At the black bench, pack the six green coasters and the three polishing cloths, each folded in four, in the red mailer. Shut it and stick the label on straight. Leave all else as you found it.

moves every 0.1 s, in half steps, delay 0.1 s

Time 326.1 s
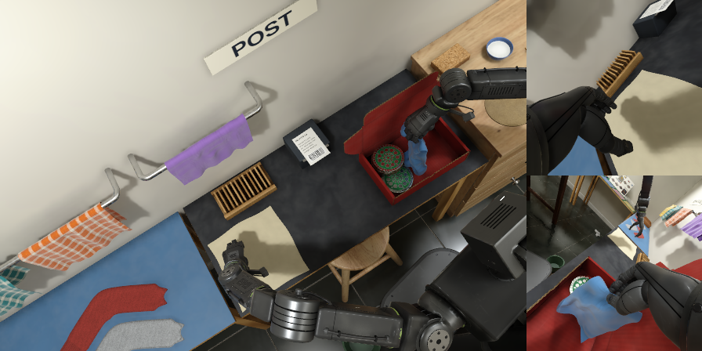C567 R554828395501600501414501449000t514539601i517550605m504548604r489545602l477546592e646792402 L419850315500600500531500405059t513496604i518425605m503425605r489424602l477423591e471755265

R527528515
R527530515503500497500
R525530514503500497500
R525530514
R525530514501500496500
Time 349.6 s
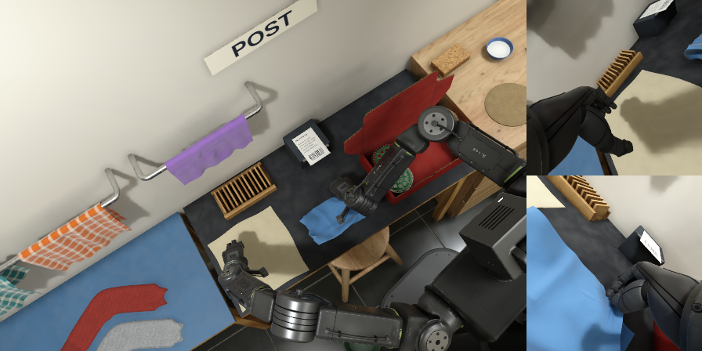C567 R493871367499600502442498581000t512543601i519546604m504545604r489542602l477544592e562793387 L419850314500600500531500405059t513496604i518425605m503425605r489424602l477423591e472756266

R503472500
R503468500i498489496
R503468500t503511494m500496498r500499500l500499500
R503470500
R503506500
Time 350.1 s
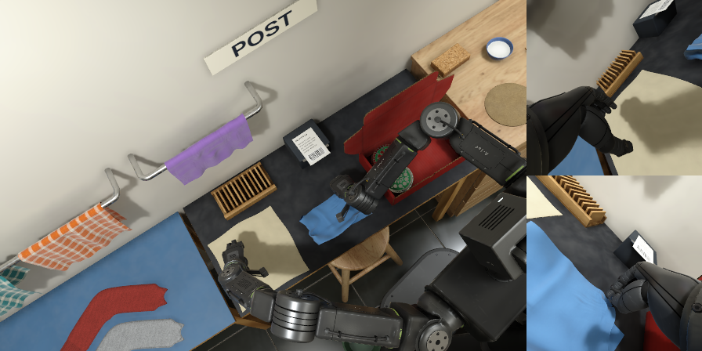C567 R493865367499600502442498581000t512542601i517546605m504545604r489542602l476543592e563790388 L419850314500600500531500405059t513496604i518425605m503425605r489424602l477423591e472756265

Rr500501500l500501500
hold
hold
hold
R498494496500492500500t503511495 L507490498t500499500i500501500m500501500r500501500l500501500
R495488490500482500500t502504498i500493497m500499499r500502500l500502500e500484500 L510480495t500498500i500502500m500502500r500503500l500502501
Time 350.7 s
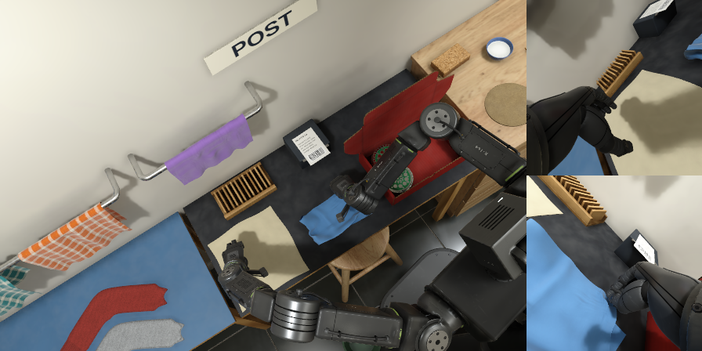C567 R493867367499600502442498581000t512542601i517546605m504545604r489542602l476544592e563791388 L419850315500600500531500405059t513496604i518425605m503425605r489424602l477423591e472756265

R491480486500472500500t501492502i500501499m500504500r500506500l500505500 L514470493t500494500m500501500
R488476484500466500500t501488503i500503500m500504501r500507500l501505500 L518462492t500497500m500502500l499501500
R487474481499460502500t501484503i500508500m500508501r500509500l500508500 L522458490t500496500i500502500r500502500
R484472481499456502500t500491502i500504501m500504501r500504500l500505500 L520454489t500491500i500506500m500504500r500503500l500503500
R484470481499456502500t500491501i500508501m500507501r500507500l500509500 L520454489t500499500i500503500r500503500l500502500
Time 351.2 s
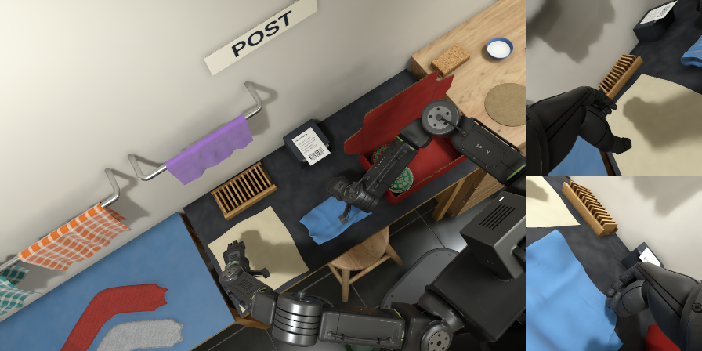C567 R491863364499600502427498568006t513531603i517549605m503550605r489550602l477550592e564787389 L421845313500600500531500405052t513492604i518427605m503427605r489427602l477427592e474750263

R483474480500456500500t500496500i500503500m500503500r500503500l500504500 L520456489t500494500i500503500r500504500l500503500e519470487
R483478477500456500500t500492500i500507500m500507500r500508500l500508500 L519458490t500502500m500502500r500502500l500501500e517474483
R483484477500456500500t500498500i500501500m500501500r500502500l500501500 L520462489t500497500i500502500m500501500r500502500l500502500e517476480
R483490477499456502500t500494500i500506500m500506500r500506500l500506500 L522468490t500502500m500503500e516478485
R481496476499456502500t500498500i500502500m500502500r500502500l500502500 L522470490t500501500i500502500r500502500e517480486
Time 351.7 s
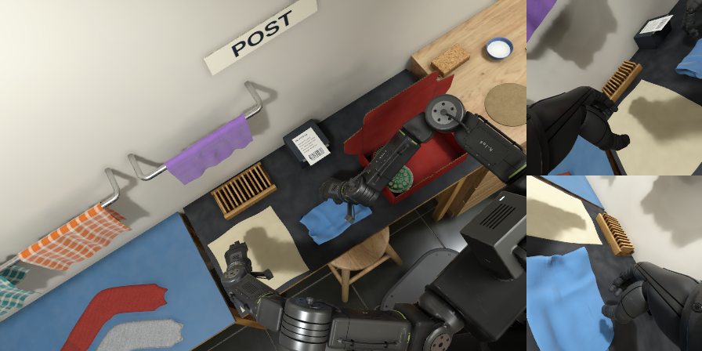C567 R487858360499600501409498540024t512521604i517558606m503558605r489559602l477560592e566784390 L425836311500600500531500405043t513487604i518432605m503431605r489431602l477430592e478743259

R481500473499454502500t500494500i500506500m500506500r500506500l500506500 L523474491t500501500i500501500e516482488
R481502470499456502500t500498500i500502500m500502500r500502500l500502500 L522474490i500501500m500502500l500501500e515484486
R479502466499456502500t500495500i500505500m500505500r500505500l500505500 L522476490t500495500i500502500r500501500e515484486
R479502466500456500500t500498500i500502500m500502500r500501500l500502500e488516490 L522478490t500499500i500501500m500501500r500501500l500501500e515486486
R479504466500454500500t500495500i500504500m500505500r500504500l500504500 L522478490t500495500i500503500m500502500e513486488
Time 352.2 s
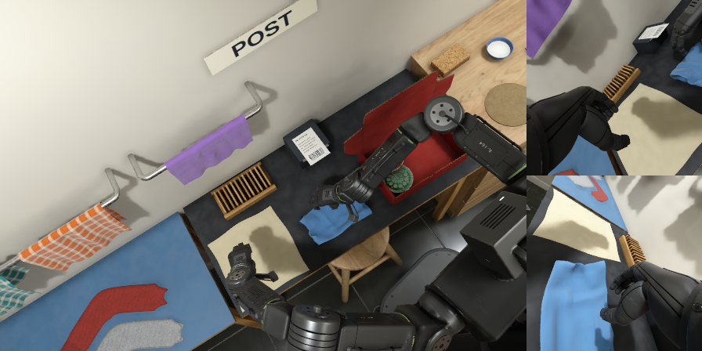C567 R482858354498600500400498508035t512516604i517563606m503563605r489564603l477566592e564783388 L429830309500600500531500405040t513487604i518434605m503434605r489433602l477432592e482738255

R481504467500454500500t500498500i500502500m500502500r500502500l500502500 L521480491t499500500i500501500m500501500r500501500l500501500e513488488
R481504467499456502500t500495500i500504500m500504500r500504500l500504500 L521480491t500501500r500501500e513488488
R481506470499456502500t500498500i500502500m500502500r500502500l500502500 L522482490t500501500m500501500r500502500l500502500e515490486
R482506471499456502500t500496500i500504500m500504500r500504500l501503500 L523482488l500501500e515488486
R483508477499456502500i500502500m500502500r500502500 L523482488i500501500l500501500e513488485
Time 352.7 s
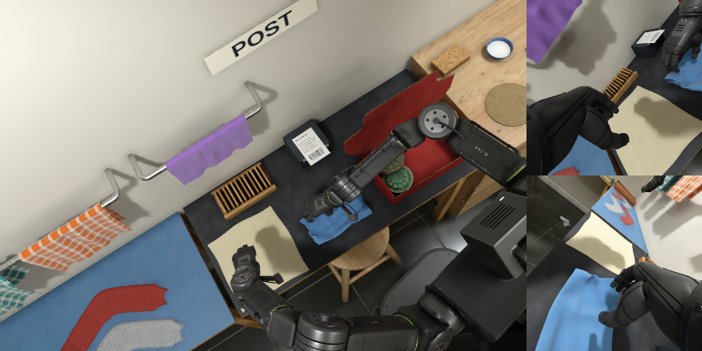C567 R477860346499600500403499474046t512510604i517568606m503568605r489569603l476571592e561785385 L433826307500600500531500405037t513485605i518436606m503435605r489435602l477433592e486735251

R486508480499456502500t501496500i500504500m500504500r500504500l500503500 L523482491e513488485
R488512484500460500500l500502500 L523482491e513490485
R491526489500472500500m500502500 L522484490e515492486
R494542492t500499500 L520488489e513494488
R498548496 L518492492e509496492
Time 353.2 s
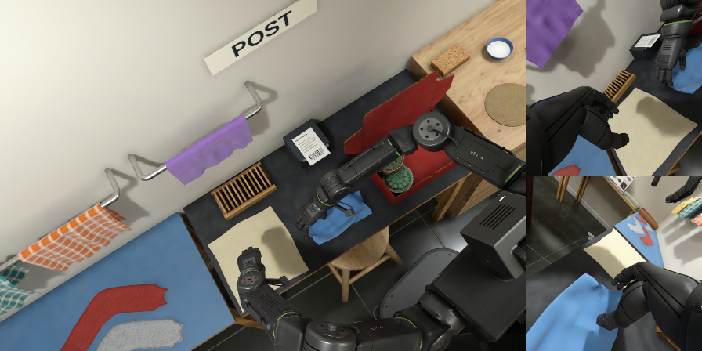C567 R473862342499600499415499447054t513506604i517573606m503573605r489573603l477575592e558795382 L438823304500600500531500405036t513485605i518437606m503436605r489436602l477434592e490732247

R500542497 L514492493e505496494
R501526498e501530493
R501512498500500503500e503520497 L507496498
hold
hold
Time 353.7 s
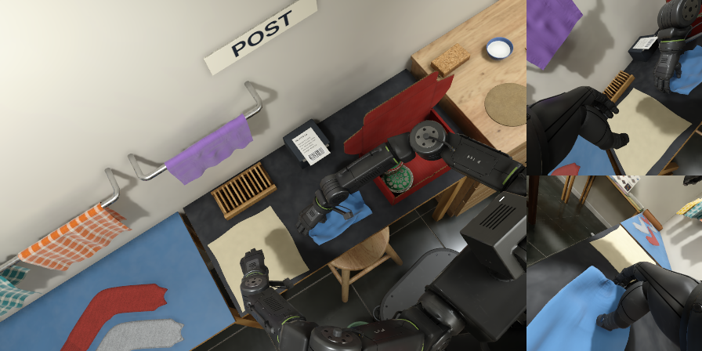C567 R472870342499600498416498445055t513506604i517573606m503573605r489573603l477575592e557802380 L440822303500600500531500405036t513485605i518437606m503436605r489436602l477434592e491731245

hold
R503500500
R503502500
R503504500
hold
R503502500
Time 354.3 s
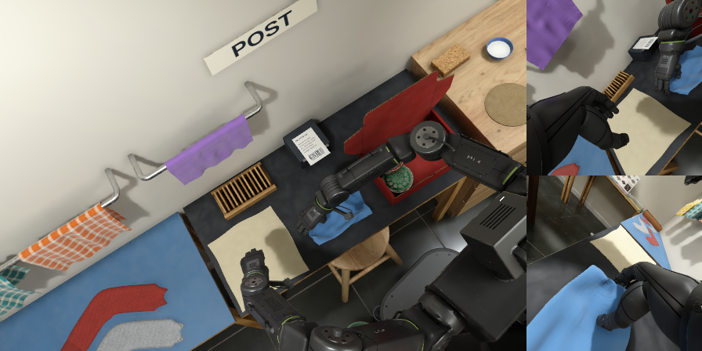C567 R472871342498600499416498445055t513506604i517573606m503573605r489573603l477575592e557803380 L440822303500600500531500405036t513485605i518437606m503436605r489436602l477434592e492731245

R503502500
R503504500
hold
R503504500
hold
R503506500t500504500i500497500m500497500r500497500l500497500
Rt500510500m500498500r500495500l500495500
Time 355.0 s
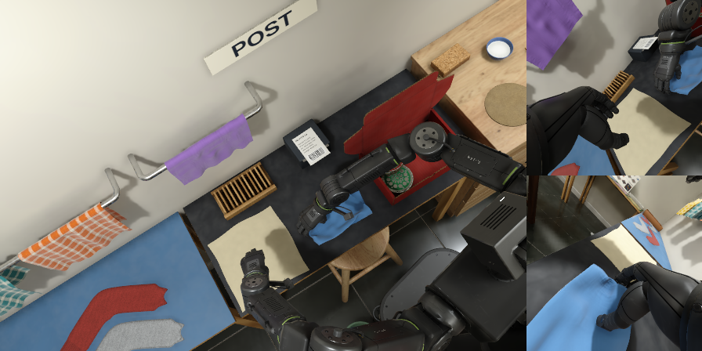C567 R472872342498600499416498445055t513505604i517573606m503573605r489573603l477575592e557803380 L440822303500600500531500405036t513485605i518437606m503436605r489436602l477434592e491731245

Rt501519499i500493500m500495500
Rt502526496i500490499m500494499r500496500l500498500
Rt502524496i500489499m500493499r500495500l500496500
Ri500490498m500492499r500492500l500492500
Rm500493500r500492500l500491500
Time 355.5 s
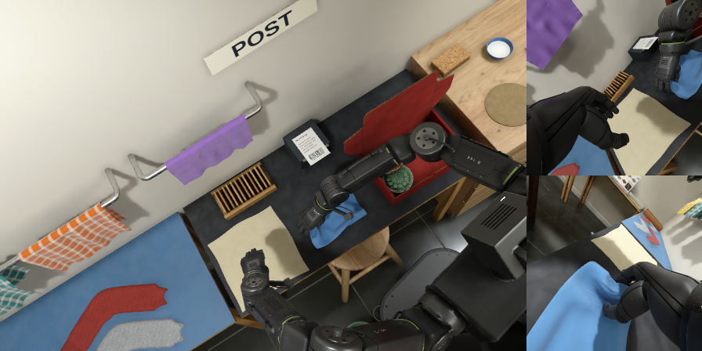C567 R472872342499600499416498445028t514524602i517563605m503566605r489567603l477569592e557804380 L440822303500600500531500405036t513485605i518437606m503436605r489436602l477434592e491731245

R506504500t499499501i500495500m500495500r500492500l500493500
Rt499496502i500499500m500497500r500494500l500495500
R504506501t499495502l500496500
Rt499494502i500500501r500497499
Rt499493502i500501501m500500501
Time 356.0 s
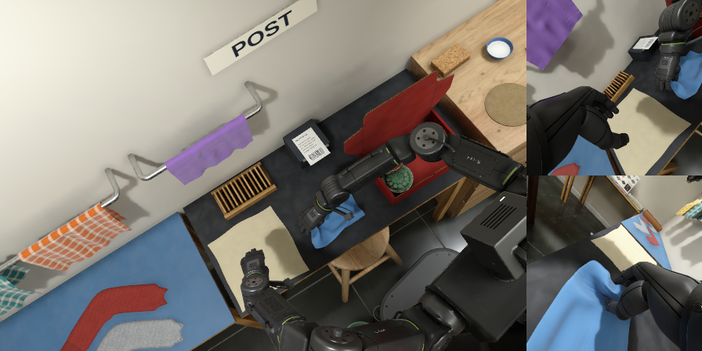C567 R472872341498600498416497445013t514532601i517557604m503558604r489556603l477557592e557804380 L440822303500600500531500405036t513485605i518437606m503436605r489436602l477434592e491731245

Rr500499500
Rt499492502r500502500l500502500
Rt499493502r500501500l500500499
Rt500500501i500498500m500499500r500499500l500498500
Rt501507498i500494499m500497499l500498500
Rt501511497i500492498m500495499
R504506501t501513495i500491497m500495498r500498500l500499500
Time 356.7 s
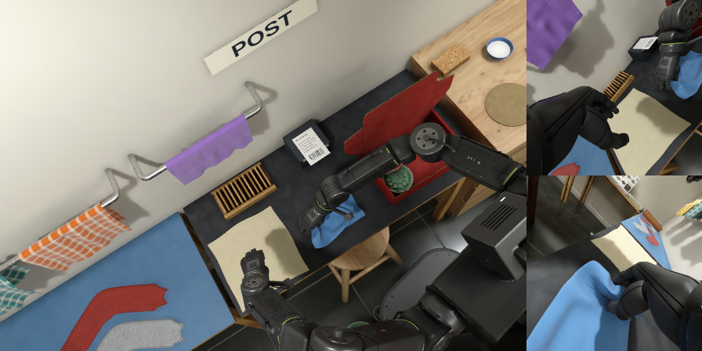C567 R472872341498600498416497445012t514531602i517556605m503557605r489554602l477555592e557804380 L440822303500600500531500405036t513485605i518437606m503436605r489436602l477434592e491731245

Rt501511496i500490497m500496499l500498500
Ri500491498m500497499r500498500
R504506501
Rt500508497i500490498m500497500r500498500l500498500
Rt500509496m500496499
Rm500496499r500498500
Rt501510496i499489497l500499500
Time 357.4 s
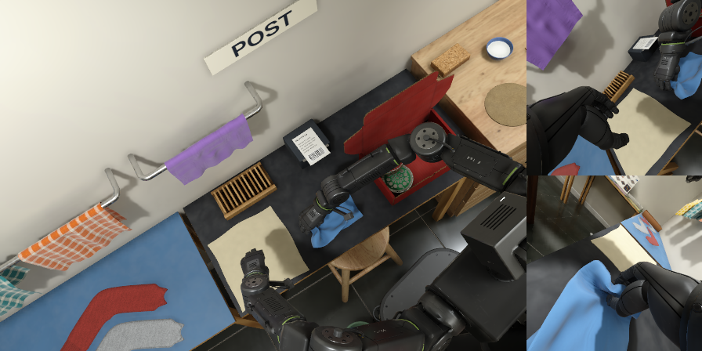C567 R472872341498600498416497445002t514538601i518553605m503552604r489550602l477552592e557804380 L440822303500600500531500405036t513485605i518437606m503436605r489436602l477434592e491731245

Rl500499500
Rm500496499r500499500
Rt501511495l500499500
Rr500499500
Rm501496499l500499500
Ri500489497
Rr501499500 L502498501
Ri500488496 L500494500504496498500
Rt501512495m500495498r500499500l500499500 L500488500510488495500
L497480500518476489500
L494472498526466483500
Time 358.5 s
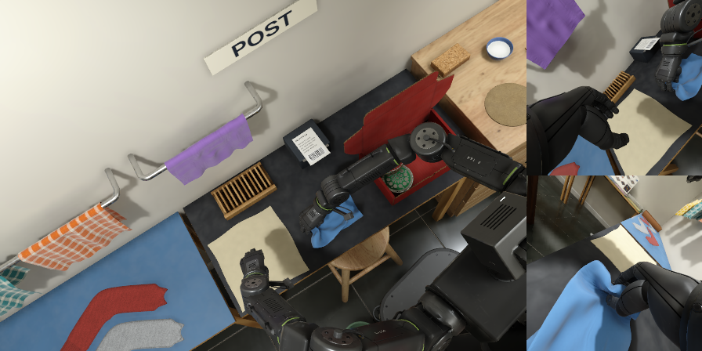C567 R472872341498600498416497445002t514538601i517553605m504551605r490548602l477549592e557804380 L440821303501600502534502406036t513485605i518437606m503436605r489436602l477434592e491731244

Rr500499500 L490462496535456475500
L487454497544448467500
L483446496554440459500e510518443
L477438493562432450500
L472430489571428442500
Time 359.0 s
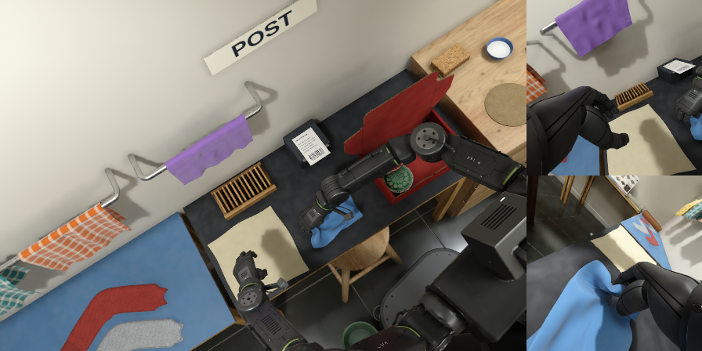C567 R472872341498600498416497445002t515538601i517553605m504551605r489548603l476549592e557804380 L438813303515594531564515425036t513485605i518437606m503436605r489436602l477434592e493734234

L466426484582424433500
L463424476592424421500e508556412
L458426469601426411500e507564416
L452430464611430400500
L449442461618436391500
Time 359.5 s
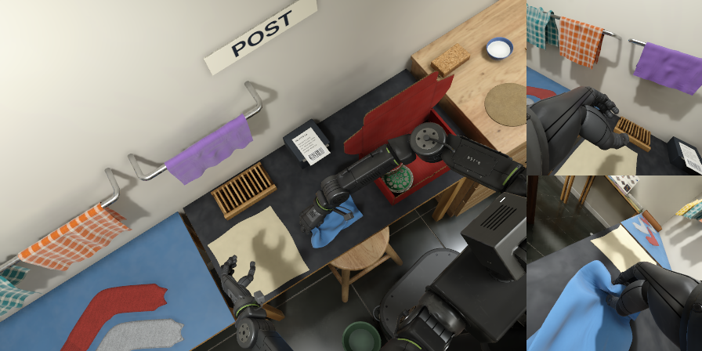C567 R472872341498600498416497445002t515538601i517553605m504551605r489548603l476549592e558804380 L430795301520544587598499479036t513485605i518437606m503436605r489436602l477434592e496742217

L448458460625442380500e492600430
L449478464630452372500e486608440
L454498476635462363500e478614455
L463516497637474357500e471614472
L476534524638484350500e463612491
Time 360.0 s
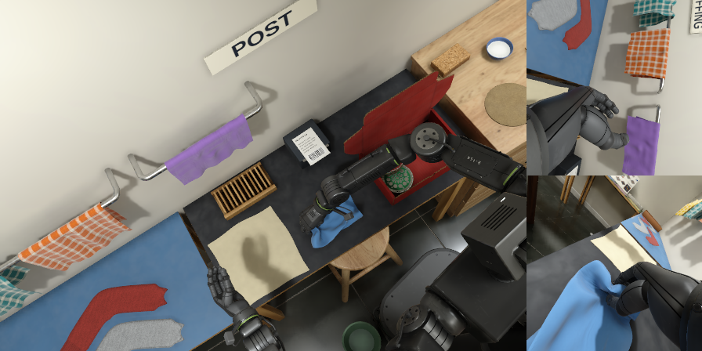C567 R472872341498600498416497445002t515538601i517553605m504551605r489548603l476549592e558804380 L417784293476455586567429481036t513485605i518437606m503436605r489436602l477434592e494763203

L493544557634496346500e455606509
L512548590628506343500e448594526
L529544613618514346500e442578542
L537540619607514349500e443562554
L533538608591508359500e449546556
